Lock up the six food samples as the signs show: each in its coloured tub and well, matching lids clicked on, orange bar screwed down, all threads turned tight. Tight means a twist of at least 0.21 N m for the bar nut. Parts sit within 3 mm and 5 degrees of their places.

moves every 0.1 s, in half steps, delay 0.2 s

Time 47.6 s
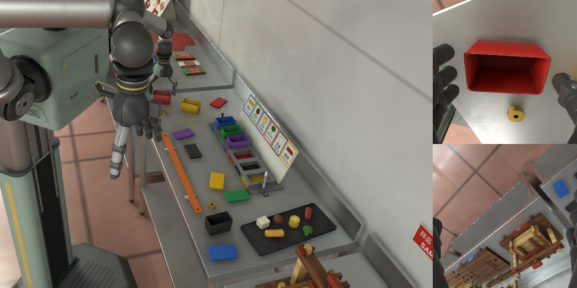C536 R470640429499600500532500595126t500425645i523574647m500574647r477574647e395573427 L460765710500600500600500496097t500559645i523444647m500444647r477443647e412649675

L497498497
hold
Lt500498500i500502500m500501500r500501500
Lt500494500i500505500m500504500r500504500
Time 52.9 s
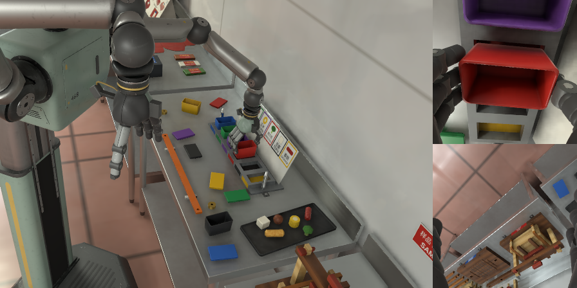C536 R469640429499600500532500595126t500425645i523574647m500574647r477574647e394572427 L555759608500600500593500536080t500552645i523454647m500454647r477454647e496652635

L497508500
L497508500
L497510500
L498510499
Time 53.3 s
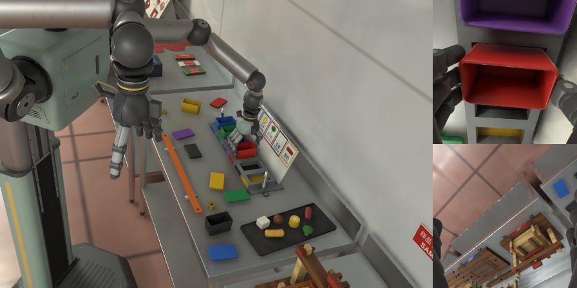C536 R469640429499600500532500595126t500425645i523574647m500574647r477574647e394572427 L555762609500600500593500536080t500552645i523454647m500454647r477454647e497653634

L497506497
hold
hold
hold
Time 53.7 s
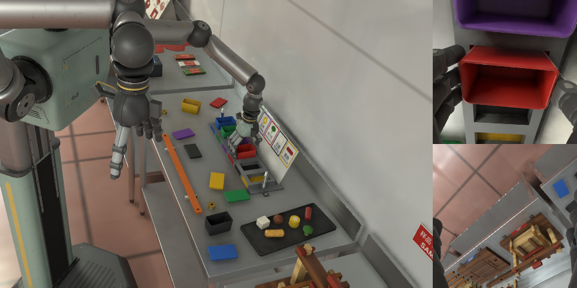C536 R469640429499600500532500595126t500425645i523574647m500574647r477574647e394572427 L555764608500600500593500536080t500552645i523454647m500454647r477454647e497654633

L497498500t500494500i500503500m500503500r500503500
Lt500499500i500500501m500500501r500500501
Lt500501500i500499500m500499500r500499500
Lm500499500r500499500
Lt500501500i500499500m500499500r500499500
Lt500501500m500499500r500499500
Lt500505500i500495500m500495500r500495500
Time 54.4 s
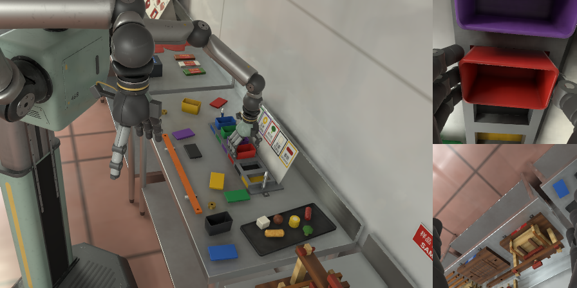C536 R469640429499600500532500595126t500425645i523574647m500574647r477574647e394572427 L555764608500600500593500536084t500554645i523452647m500452647r477452647e497654634

Lt500508500i500491500m500492500r500492500
Lt500505500
Lt500502500
Lt500499500m500498499r500498499
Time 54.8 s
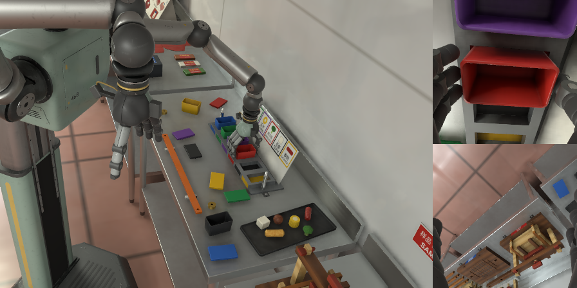C536 R469640429499600500532500595126t500425645i523574647m500574647r477574647e394572427 L555764608500600500593500536097t500559645i523444647m500445647r477445647e497654634

hold
L500494500
L503488503
L500472506
L493450512500502500500
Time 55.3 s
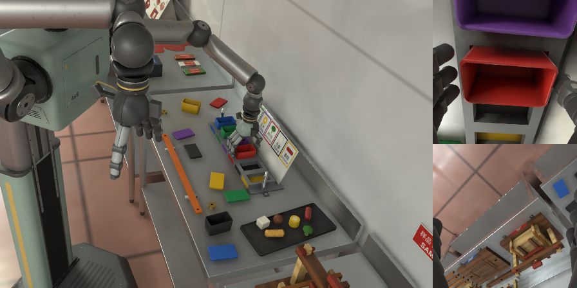C536 R469640429499600500532500595126t500425645i523574647m500574647r477574647e394572427 L556763609500600500593500536097t500558645i523443647m500444646r477444646e497654633

L477438533500506500500m500499500r500499500
L456446565500512500500
L441462589500516500500
L435478597500518500500
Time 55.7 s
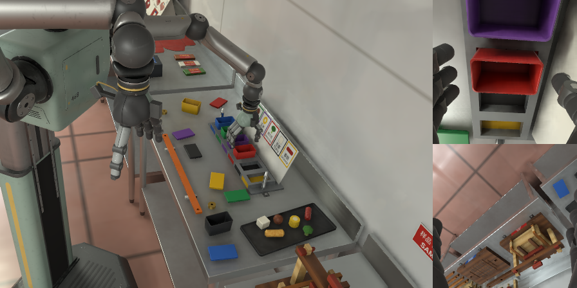C536 R470640429499600500532500595126t500425645i523574647m500574647r477574647e394572427 L551752616500600500595500531097t500558645i523443647m500443646r477443646e491648643

L435488597500520500500
L435492597502522501500
L436490595502522501500
L436490592500522500500
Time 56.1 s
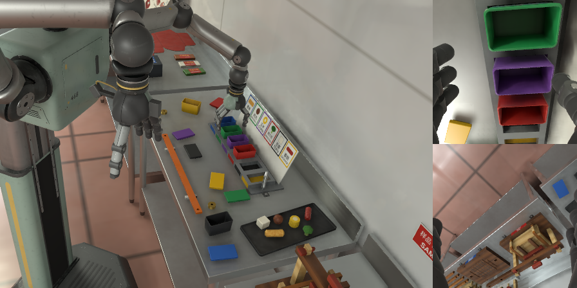C536 R469640429499600500532500595126t500425645i523574647m500574647r477574647e394572427 L537749638500600500599500517097t500558645i523443647m500443646r477443646e474646659

L435490597500524500500
L433492598500524500500
L433492598500524500500
L436490595500522500500e432506522
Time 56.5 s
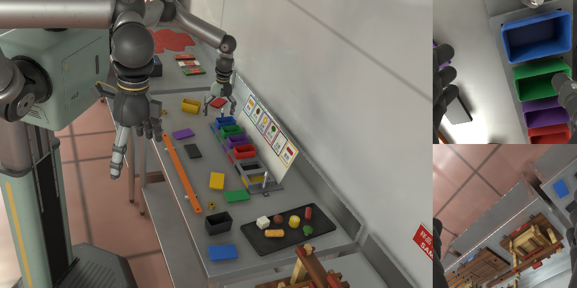C536 R469640429499600500532500595126t500425645i523574647m500574647r477574647e394572427 L521747662500600500600500496097t500558645i523443647m500443646r477443646e457646669

L435490597502522501500e438510518
L434492594502520501500e443506515
L434494594500518500500
L440496588500516500500
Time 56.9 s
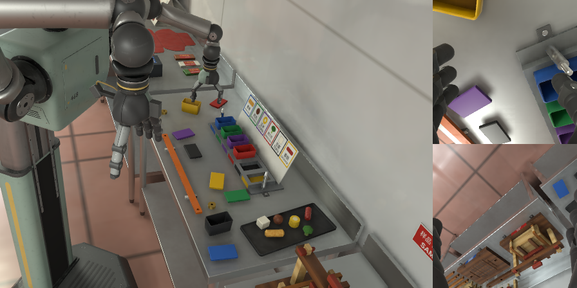C536 R469640429499600500532500595126t500425645i523574647m500574647r477574647e394573427 L509746680500600500598500482097t500558645i523443647m500443646r477443646e442647673

L447500576501514498500
L460510557503510500500
L475510536
L487504515
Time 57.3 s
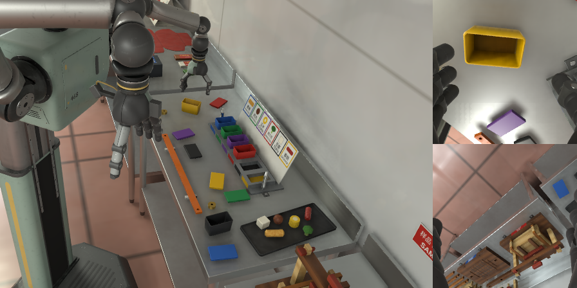C536 R469640429499600500532500595126t500425645i523574647m500574647r477574647e394573427 L498747698500600500596500472097t500558645i523443647m500443646r477443646e435646675

L496498502500500500500
hold
hold
L494520485
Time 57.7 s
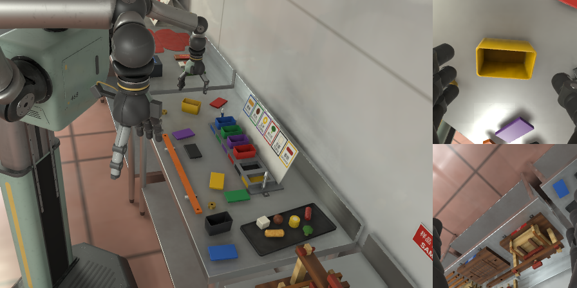C536 R470640429499600500532500595126t500425645i523574647m500574647r477574647e394573427 L497748699500600500596500472097t500558645i523443647m500443646r477443646e435646675

L492546475e504512498
L495558481501502498500
L498560490
L497552497
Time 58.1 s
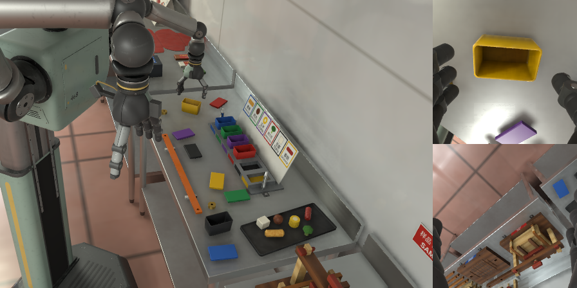C536 R469640429499600500532500595126t500425645i523574647m500574647r477574647e394572427 L496756696500600500596500471097t500558645i523443647m500443646r477443646e436648674

L498538499
L498518499
L496504499
L496498499
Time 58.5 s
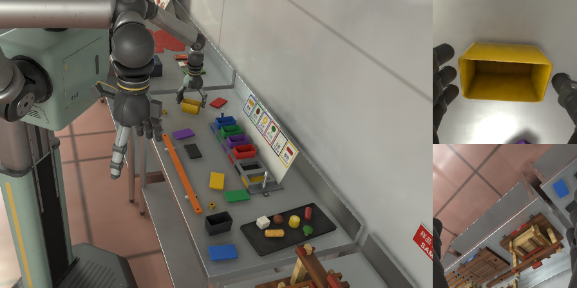C536 R470640429499600500532500595126t500425645i523574647m500574647r477574647e394572427 L496765696500600500596500471097t500558645i523443647m500443646r477443646e441648674

hold
Lt500498500i500501500m500502500r500502500
Lt500494500i500504500m500506500r500506500
Lt500491500i500508500m500509500r500509500
Lt500489500i500510500m500511500r500511500
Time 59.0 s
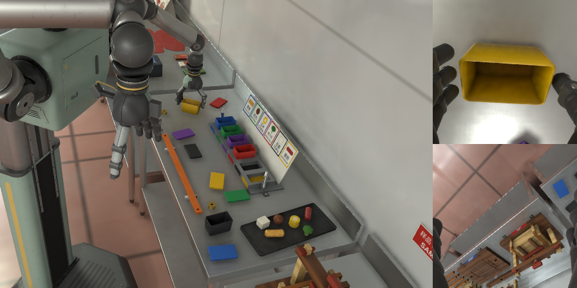C536 R469640429499600500532500595126t500425645i523574647m500574647r477574647e394572427 L496765696500600500596500471096t500558645i523444647m500444646r477444646e441648674

Li500504500m500506500r500506500
Lt500505500i500504500m500501500r500501500
Lt500502500i500500499m500502500r500502500
Lt500497501i500502500m500504500r500503500
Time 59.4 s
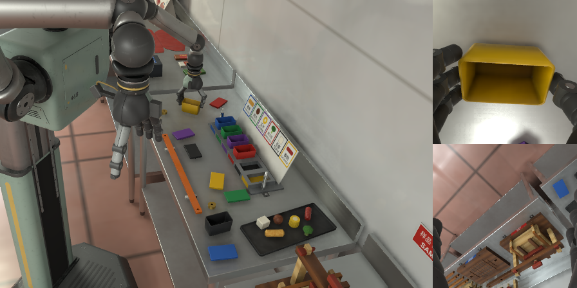C536 R469640429499600500532500595126t500425645i523574647m500574647r477574647e394572427 L496765696500600500596500471084t500553645i523452647m500452646r477452646e441648674

Lt500491500i500504500m500506500r500506500
hold
L498494496t500489500i500507500m500508500r500508500
L501474480500498500500m500509500r500509500
L505456460
L512454427500494500500t500489500m500508500
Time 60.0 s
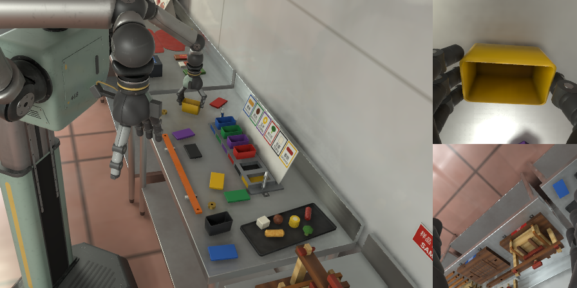C536 R470640429499600500532500595126t500425645i523574647m500574647r477574647e394572427 L497763694500600500596500472081t500552645i523453647m500454646r477454646e439648674

L517464399500490500500
L521470385500488500500
L523474379497486500500
L524478382497486500500e531504494
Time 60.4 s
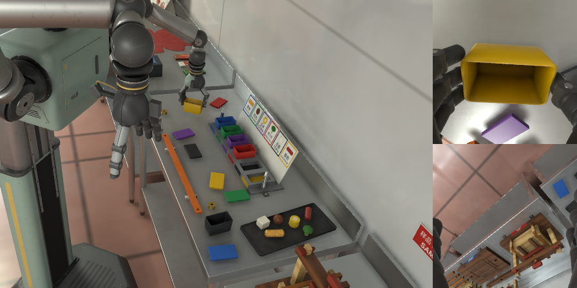C536 R469640429499600500532500595126t500425645i523574647m500574647r477574647e394572427 L500756678500600501597500477081t500553645i523454647m500454647r477454647e436647674

L522478383499486502500e542506491
L522478380500484500500
L522478383500482500500
L528480385499482502500
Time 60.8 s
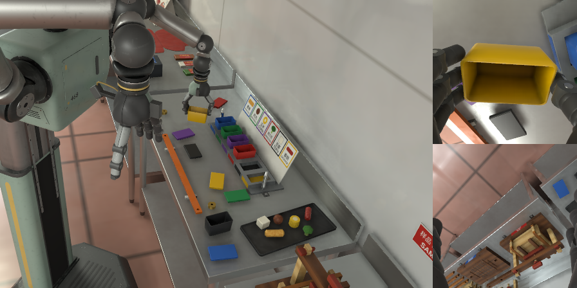C536 R470640429499600500532500595126t500425645i523574647m500574647r477574647e394572427 L505751651500600500599500487081t500553645i523454647m500454647r477454647e445647673

L541480386497482500500
L552484392498482499500
L562488395500480500500
L571490403500480500500e606486435
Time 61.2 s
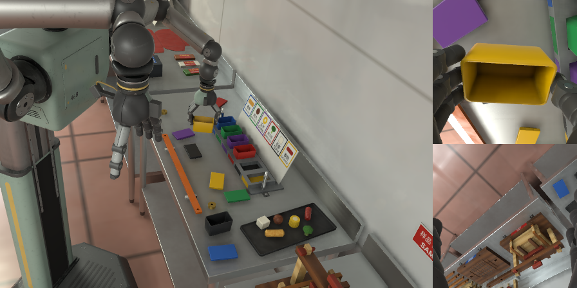C536 R469640429499600500532500595126t500425645i523574647m500574647r477574647e394572427 L515747624500600500600500503081t500553645i523454647m500454647r477454647e463645666

L580492411500482500500
L588494417498482499500
L588498420498482499500
L590496421498484499500
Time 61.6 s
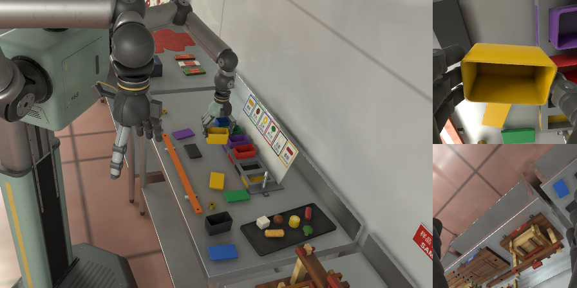C536 R470640429499600500532500595126t500425645i523574647m500574647r477574647e394572427 L530746606500600500599500515081t500553645i523454647m500454647r477454647e485643650

L590498421500486500500e573500397
L592500421500486500500e568502385
L591502422501488498500
L578510432500490497500
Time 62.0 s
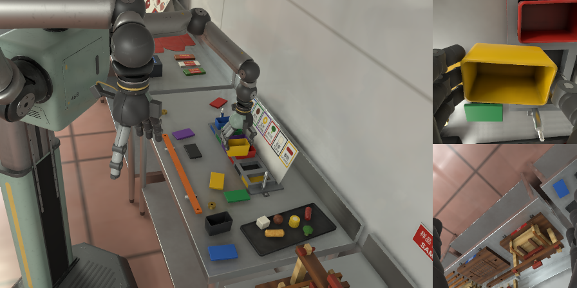C536 R469640429499600500532500595126t500425645i523574647m500574647r477574647e394573427 L551746589499600500596501527081t500553645i523454647m500454647r477454647e501644627

L564522442500492497500
L541536464500494497500
L518540484
L504526498
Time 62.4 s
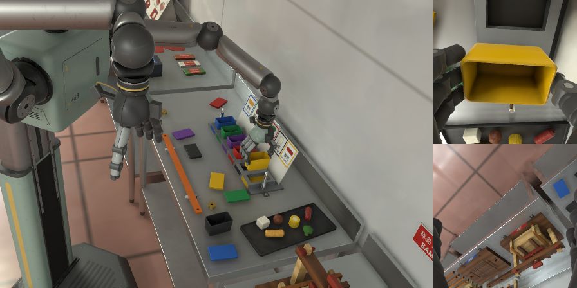C536 R469640429499600500532500595126t500425645i523574647m500574647r477574647e394573427 L567750575499600500594501534081t500553645i523454647m500454647r477454647e508649606

L499506502
hold
hold
hold
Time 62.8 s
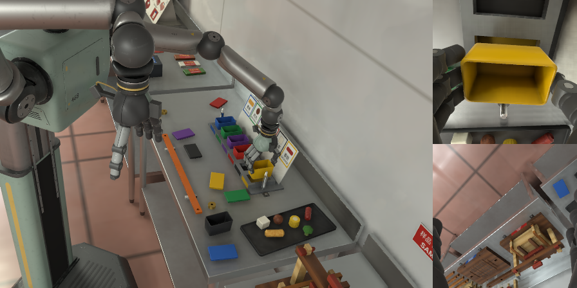C536 R469640429499600500532500595126t500425645i523574647m500574647r477574647e394573427 L569755574500600500594500535081t500553645i523454647m500454647r477454647e508652604

L497502500
L497508500
L496510502
L496508502
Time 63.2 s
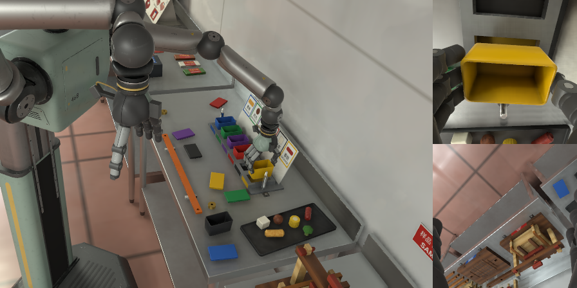C536 R469640429499600500532500595126t500425645i523574647m500574647r477574647e394573427 L569756574500600500594500535081t500553645i523454647m500454647r477454647e508652604

L496508502
L496508502
L497510500
L497510500
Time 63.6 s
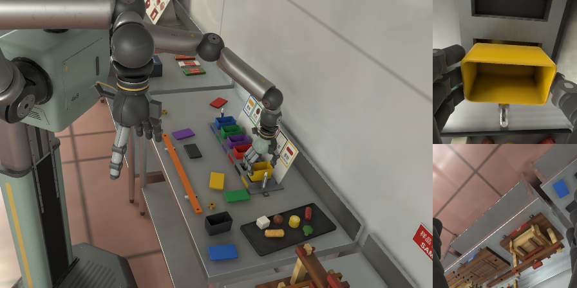C536 R469640429499600500532500595126t500425645i523574647m500574647r477574647e394573427 L569758574500600500594500535081t500553645i523454647m500454647r477454647e508654603

L497510500
L497508500
L497508500
L497508500
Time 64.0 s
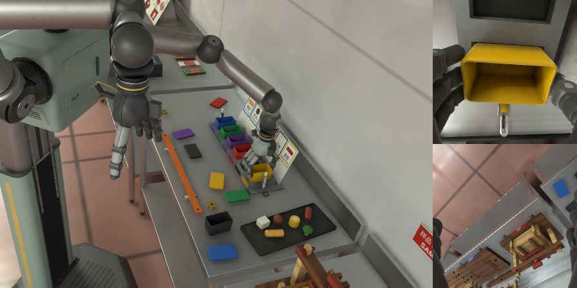C536 R469640429499600500532500595126t500425645i523574647m500574647r477574647e394573427 L569761574500600500594500535081t500553645i523454647m500454647r477454647e508655602

L497506500
hold
hold
hold
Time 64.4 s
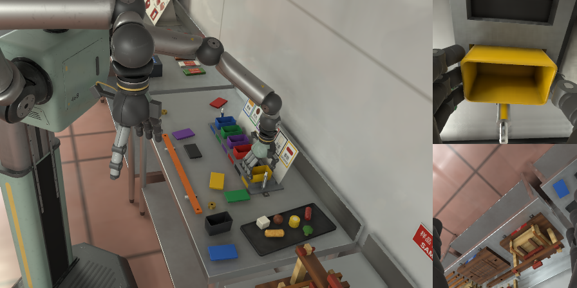C536 R469640429499600500532500595126t500425645i523574647m500574647r477574647e394573427 L569763574500600500594500535081t500553645i523454647m500454647r477454647e508656602

hold
hold
L496498502
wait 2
Li500505500m500507500r500506500
Lt500495500i500502500m500503500r500503500
Lt500501500i500499500m500499500r500500501
Lr500499500
